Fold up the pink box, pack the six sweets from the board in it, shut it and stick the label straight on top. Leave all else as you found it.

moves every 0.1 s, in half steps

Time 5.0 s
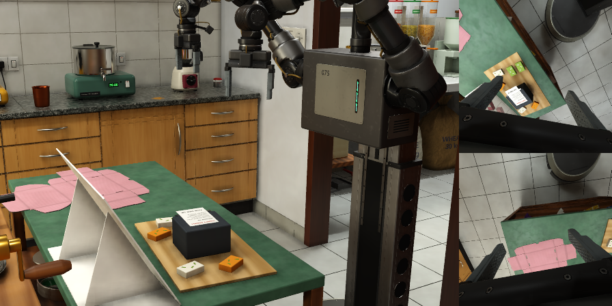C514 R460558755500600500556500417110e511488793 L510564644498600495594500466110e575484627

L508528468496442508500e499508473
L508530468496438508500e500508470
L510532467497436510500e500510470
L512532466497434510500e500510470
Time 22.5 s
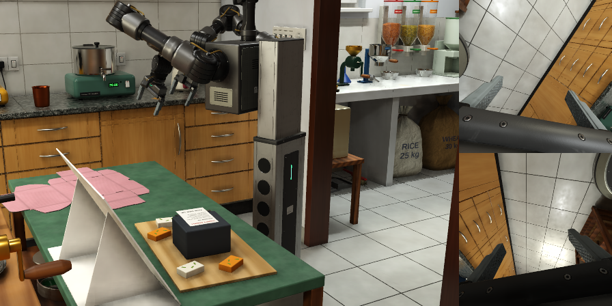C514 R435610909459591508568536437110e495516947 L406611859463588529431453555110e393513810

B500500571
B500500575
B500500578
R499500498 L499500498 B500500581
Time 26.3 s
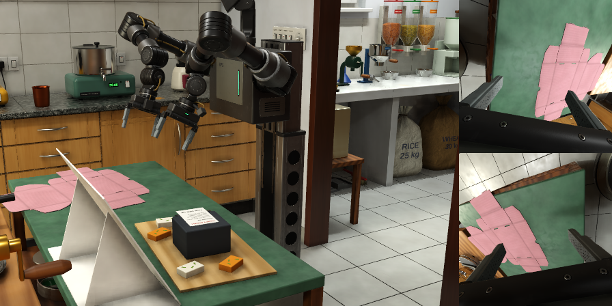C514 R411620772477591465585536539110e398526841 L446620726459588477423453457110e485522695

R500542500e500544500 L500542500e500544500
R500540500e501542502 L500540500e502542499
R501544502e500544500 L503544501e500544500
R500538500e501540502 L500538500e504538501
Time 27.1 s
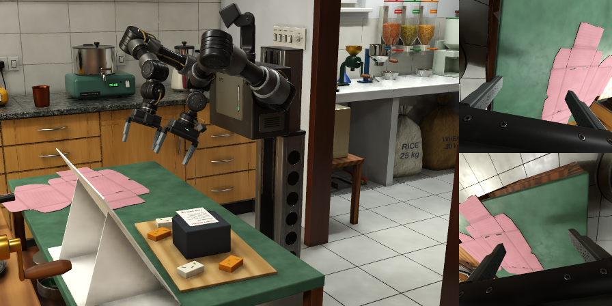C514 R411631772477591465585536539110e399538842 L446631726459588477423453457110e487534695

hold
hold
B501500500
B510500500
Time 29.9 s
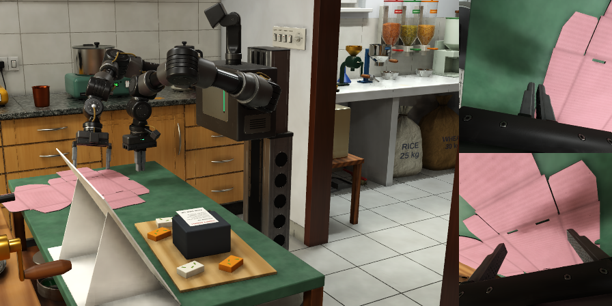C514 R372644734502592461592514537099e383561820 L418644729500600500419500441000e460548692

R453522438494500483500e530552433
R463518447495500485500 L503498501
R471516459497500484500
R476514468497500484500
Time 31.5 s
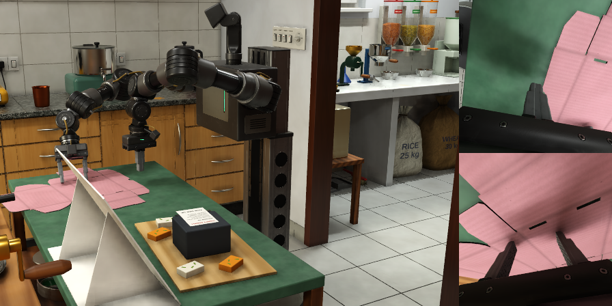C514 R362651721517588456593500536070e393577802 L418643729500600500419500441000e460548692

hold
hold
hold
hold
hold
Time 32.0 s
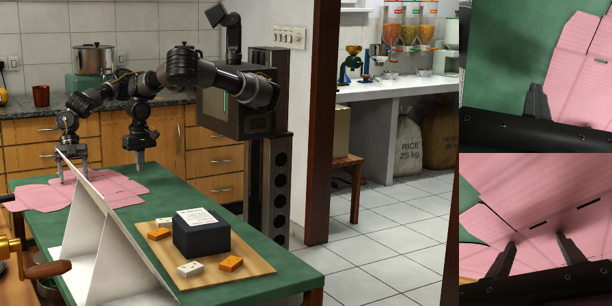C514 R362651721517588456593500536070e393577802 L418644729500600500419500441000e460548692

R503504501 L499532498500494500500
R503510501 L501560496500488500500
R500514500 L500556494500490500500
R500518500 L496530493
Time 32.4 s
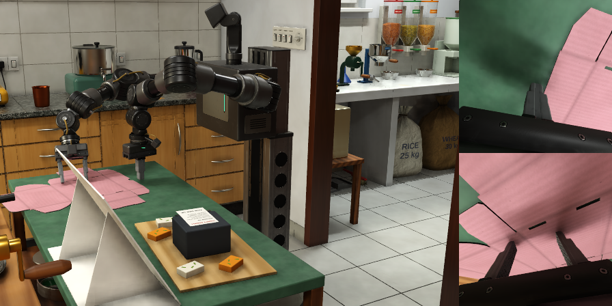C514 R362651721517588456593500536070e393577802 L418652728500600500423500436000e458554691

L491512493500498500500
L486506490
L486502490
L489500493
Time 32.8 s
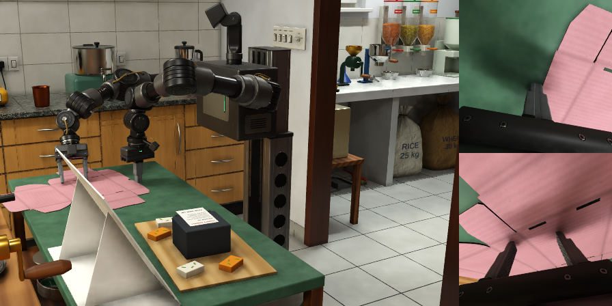C514 R362651721517588455593500536070e393578802 L417653727500600500423500436000e457556691

L492496494506500506500
L492492494513500514500
L489488493521500524500
L489486493523500530500
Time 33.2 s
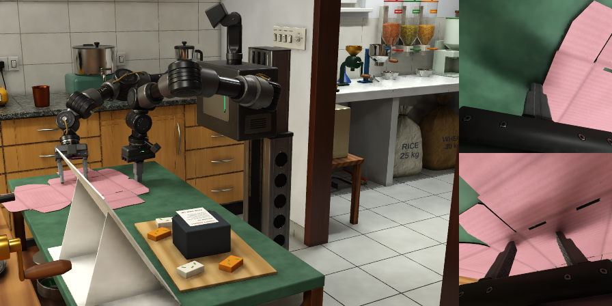C514 R362651721517588455594500535070e393578802 L416652726492599509423499436000e464557684

L490486495517502530500e560508446
L488488496509502526500
L489490498506502523500
R503518501 L488488496505504521500
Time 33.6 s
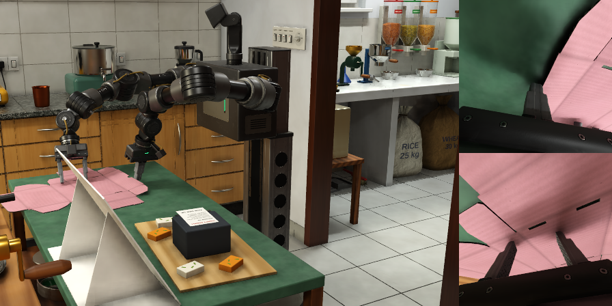C514 R362651721517588455594500535070e393578802 L416650726475595518423491437000e474559675

L487484494498512526500
L485480493490518531500
L481476494481518532500
L480476492477514531500
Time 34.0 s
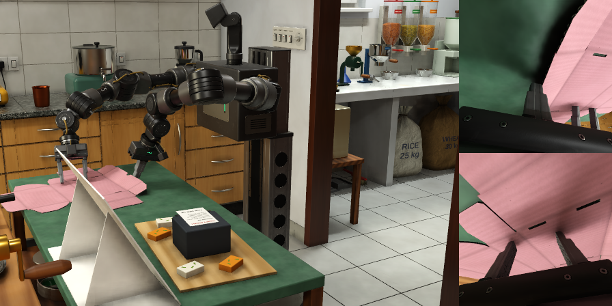C514 R362651720517588455594500535070e393578802 L415648725462591517420477445000e479560671

L478480493476504523500
L480486492479496513500
L478488493480492509500
L481492494481492507500
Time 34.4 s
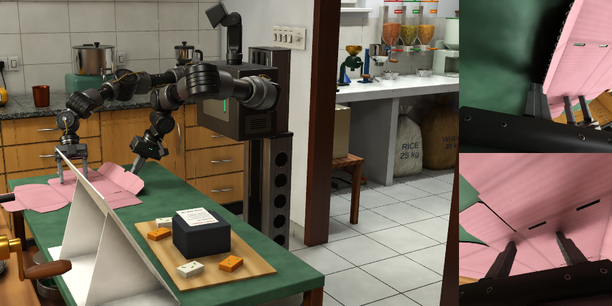C514 R362651720517588455594500535070e393578802 L413644723450587502423458452000e475556674

L480494492482490504500
L480496490484486501500
L479496488485484499500e454472552
L476494487484484497500
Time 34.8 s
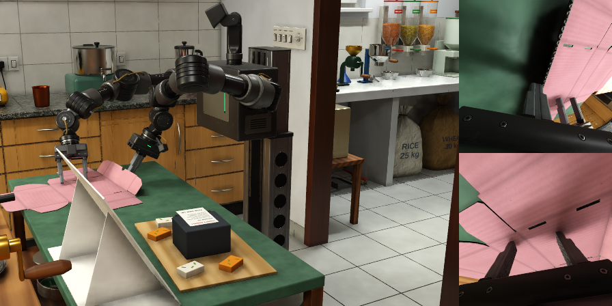C514 R362651720517588455594500535070e393578802 L410643722451586487428451450000e466551683

L471492483477482495500
L462492475471482495500
L455494469472488505500
L453502468481494513500
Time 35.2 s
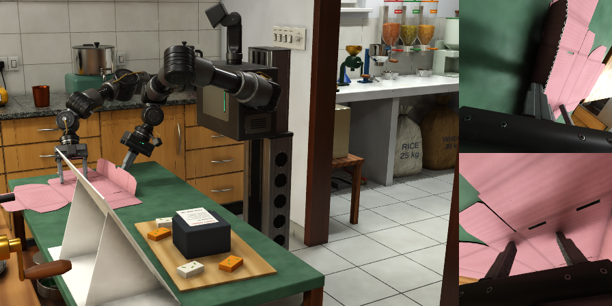C514 R362651720517588455594500535070e393578802 L404641718454583467433444452000e456547697

L455514467491498511500
L460522469
L469528477e497522492
L479530482
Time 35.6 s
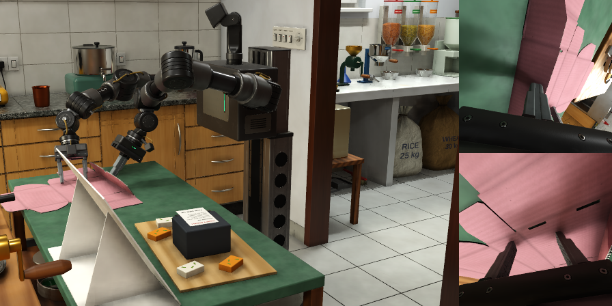C514 R362651720517588455594500535070e393578802 L396644712450579464436438454000e455551696

L488524489
L494514494501500497500
L502500499508500487500
L511486507519500475500
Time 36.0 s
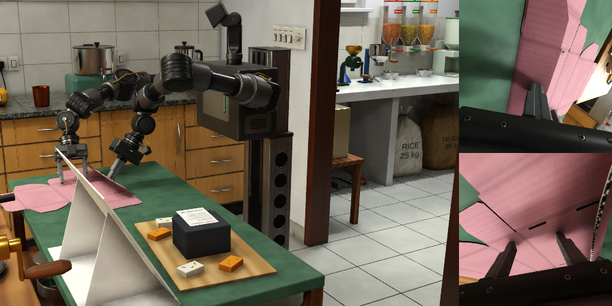C514 R362651720517588455594500535070e393578802 L395645712452581465434441453000e455552695

L525474517523500469500
L537468527523500469500
L546476535523500469500
L547482537524500466520
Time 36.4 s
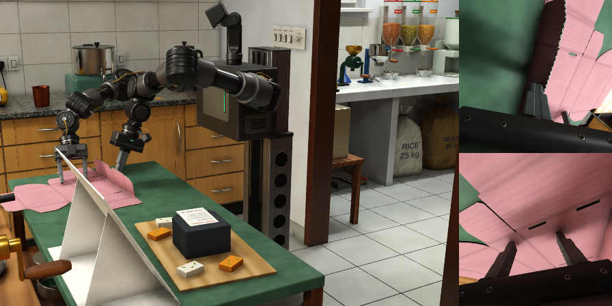C514 R362651720517588455594500535070e393578802 L402640717472594479424465445000e460547693

L534480524524500466500e508482499
L517472511523500469540
L498476501522500471540
L490490495519500475500
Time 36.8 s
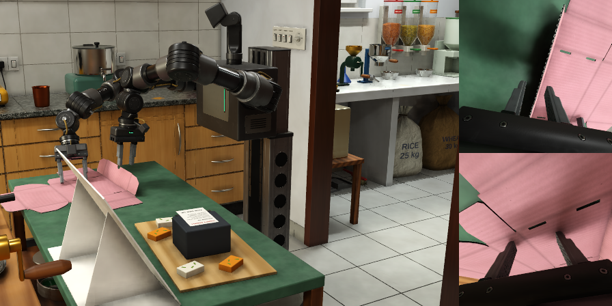C514 R362651720517588455594500535070e393578802 L407635720493600495419491442041e460544693

L489498493511500483500
hold
hold
hold
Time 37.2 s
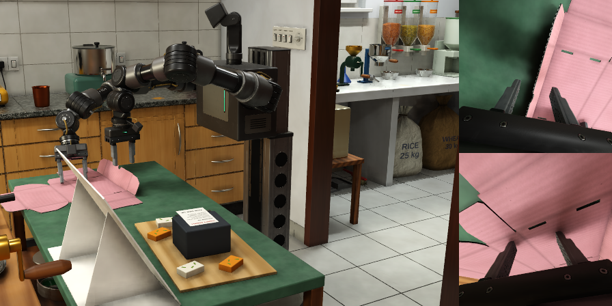C514 R362651720517588455594500535070e393578802 L406635719500600500419500441052e459545695

hold
hold
L497502497
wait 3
L499514496
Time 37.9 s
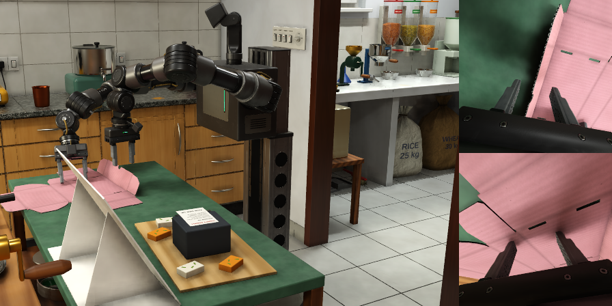C514 R362651720517588455594500535070e393578802 L406635719500600499419500441052e459545695

L498524494
L498534494
L497536497502500499480
L494530496
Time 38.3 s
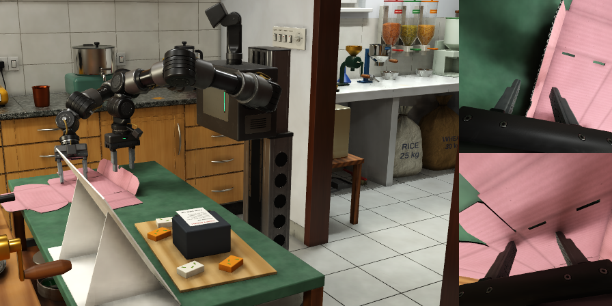C514 R362651720517588455594500535070e393578802 L406641718500600500419500441050e458549694

R503516501 L489520493500500500464
R503498501 L483512489
R503482501 L478504486500500500479
R502480499 L481502488
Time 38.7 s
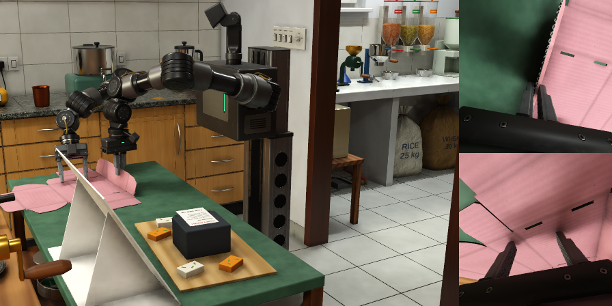C514 R362651721517588456593500536070e393576802 L403643716500600500419500442009e456551695

L492504494500500500500
hold
hold
hold
R498500501
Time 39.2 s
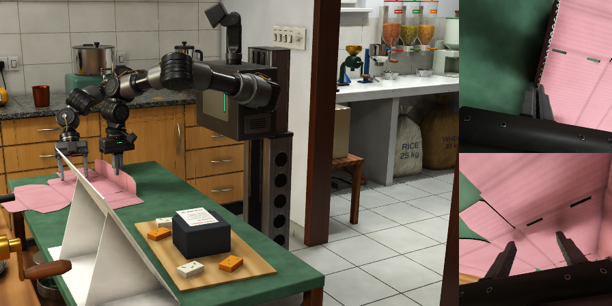C514 R362649721517588456593500536070e393575802 L401643715500600500419500441002e456552695

hold
L499504498
R497500499
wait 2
R500502500
hold
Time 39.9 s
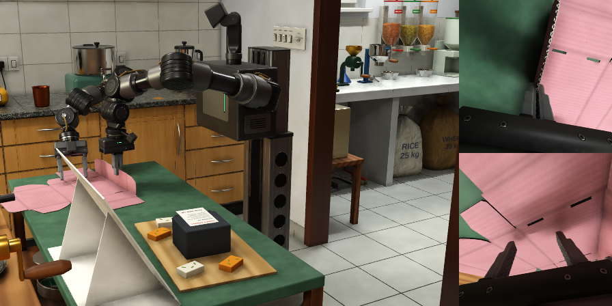C514 R362649721517588456593500536070e393575802 L401643715500600500419500441002e456552695

B495500500
B483500500
B469500500
B461500501
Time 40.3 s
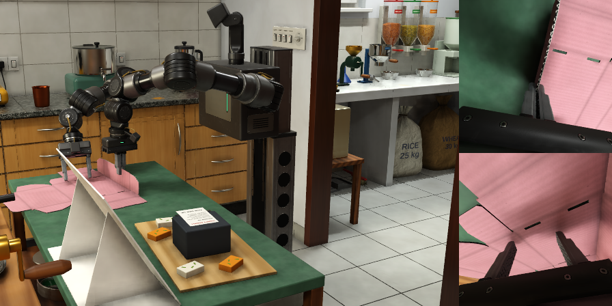C514 R365650723518588456593499536070e399575805 L404643717499600500419499441002e462551698

B463500501
B476500500
hold
hold
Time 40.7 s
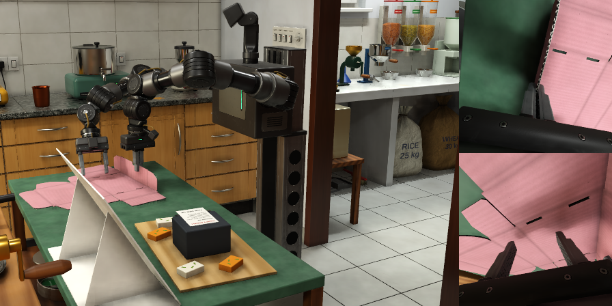C514 R378648729517588456593501536070e408575810 L417643724499600499419499441002e471552703

hold
hold
hold
hold
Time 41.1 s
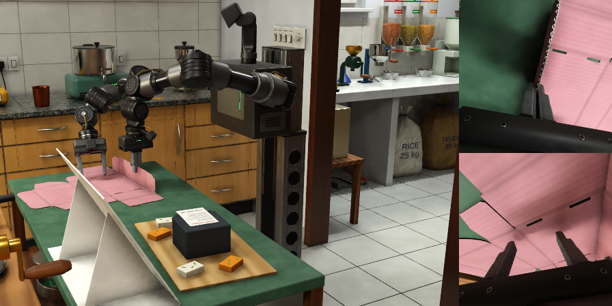C514 R377648729517588456593500536070e408575810 L416643723499600500419499441002e471552703

hold
hold
hold
R493484509497500499460 L513500519500502500500
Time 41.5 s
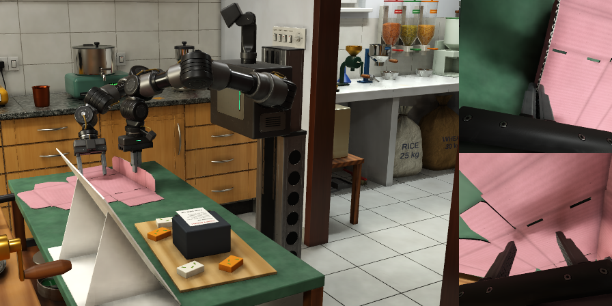C514 R377649729517588456593500536070e408575810 L416643723500600500419500441002e471552703

R482470517493500498460 L526500540
R477462525490500497460 L535500552500504500500
R481464530492500496460 L537500553502506499500
R481468532492500496460 L537500553501506497500
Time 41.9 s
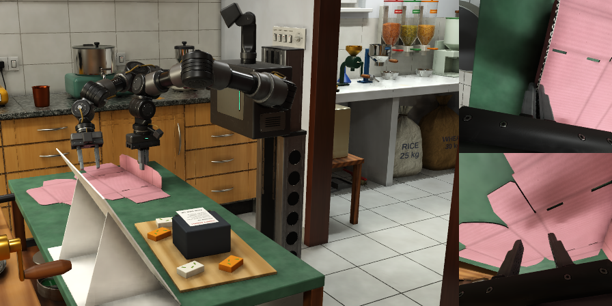C514 R373642733518586452593500536037e402571818 L422643732499600500418499443002e472551702

R482474534492500496463 L535500552501504497500
R484482539490500497500 L534502550502504499500
R483484544490500497500 L534502550500506500500e496494508
R486490545492500494500 L535502552e494492513
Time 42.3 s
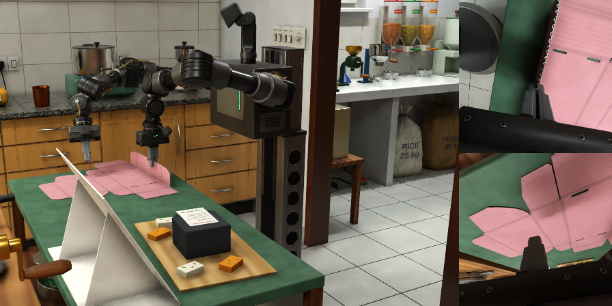C514 R369638741520582446593501536000e395569830 L429643742499600500416499446002e471550703

R488496544492500496500 L535502552501504497500
R488502546492500496500 L534502550501504497500
R490504546490500497500 L534502550501506497500
R489506548490500497500 L537502551
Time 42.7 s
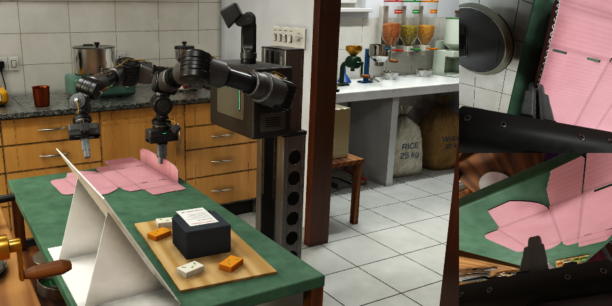C514 R367637750522578442593500536000e390570843 L436643752499600500414499448002e469549707

R491506548492500496500 L537502551502504499500
R490506546492500496500 L534502550500504500500
R492504543492500496500 L531504546502506499500
R490504546492500496500 L526504540501506497500
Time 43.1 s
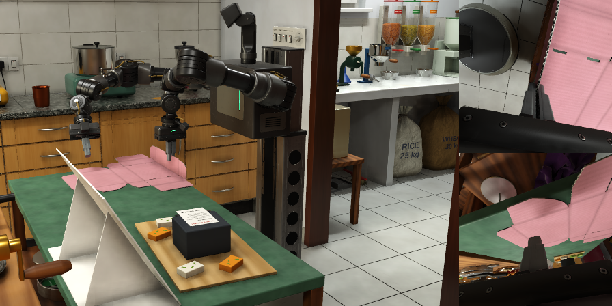C514 R365638760523574437594501535000e387572856 L443643762499600500413499451002e466549711

R491506548492500494500 L522504533501504497528
R491506548490500495500 L513504519
R490506546490500497500e494508555 L507502508500502500540
R490504546492500496500 L508500499500502500540
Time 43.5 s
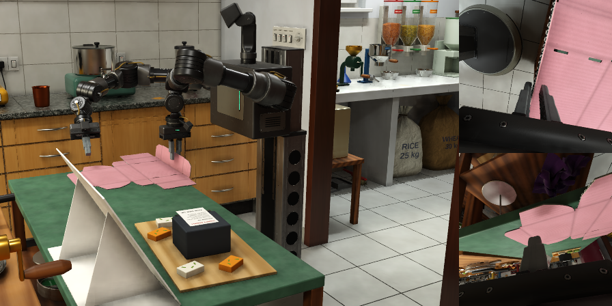C514 R363640770525569433594500535000e386575867 L446643766499600500412499452022e465549714

R490504546492500496500 L515492499500500500528
R492504545492500496500 L517480500e510478499
R492506543492502496500 L512468504
R495502529 L508460504
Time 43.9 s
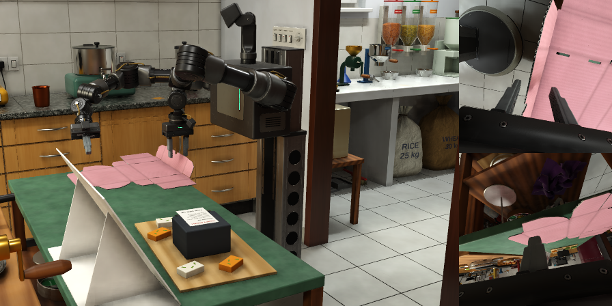C514 R361640778526566429594500535000e386577877 L449641766499600500412499452050e466546714

R498500511497500499500 L498456501501500497524
L465458497
L432466494500500500500
L412484496
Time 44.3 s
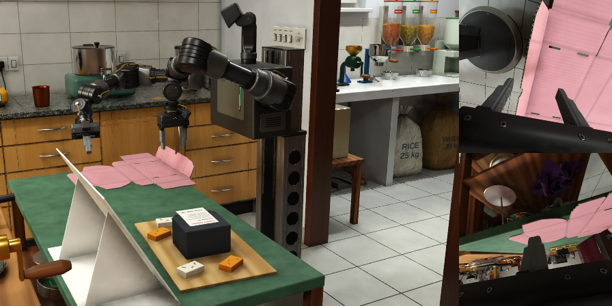C514 R361641780527564428594500535000e386578878 L443631766500600500412500452074e468541715

L409504500
L422534501e470524536
L441562501
L469582502
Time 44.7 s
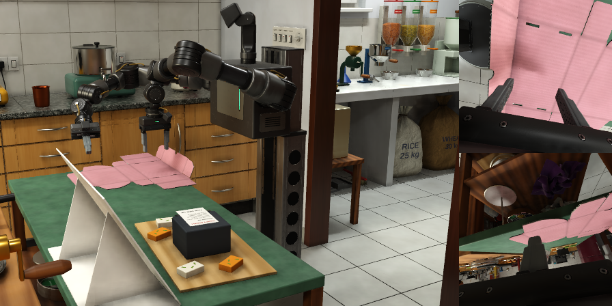C514 R361641780527564428594500535000e386578878 L427637766501600500412500452074e462545722

L488586502
L500558500
L502524499
hold
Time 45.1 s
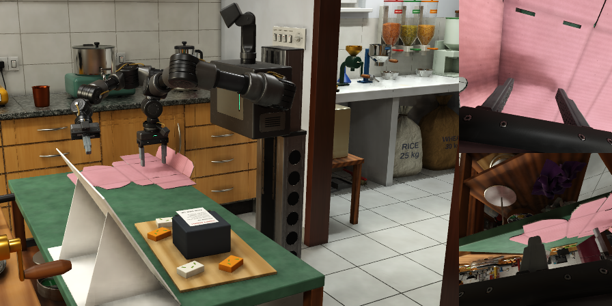C514 R361641780527564428594499535000e386578878 L425649767500600500412500452074e459554722

hold
hold
hold
hold
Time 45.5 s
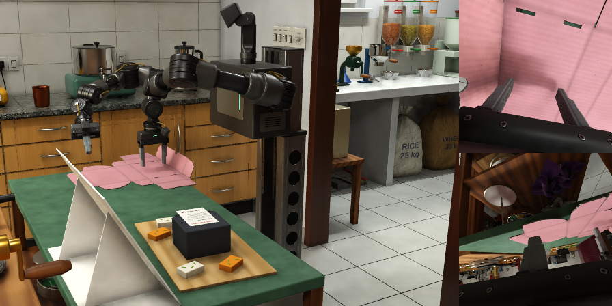C514 R361641780527564428594500535000e386578878 L425649767500600500412500452074e459554722

R502500499 L503498501
hold
R502500499
hold
hold
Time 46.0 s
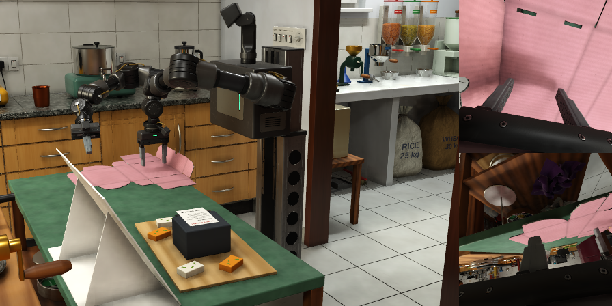C514 R361641780527564428594500535000e386578878 L425649767500600500412500452074e459554722

R502520495484502495500 L503512503
R503542490470504491500 L507522508
R502558493462506488500 L506526506
R499554492459508486500 L501520504
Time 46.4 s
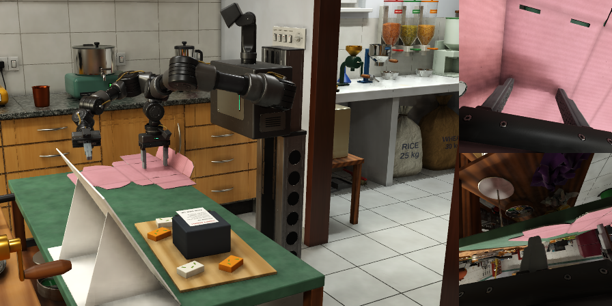C514 R361647778528550418595501533000e387590882 L426652768500600500412500452074e458557722

R503554490459508486500 L500516500
R506548487462506488500 L502514499
R512532475464504489500 L502516499
R518512460467502490500
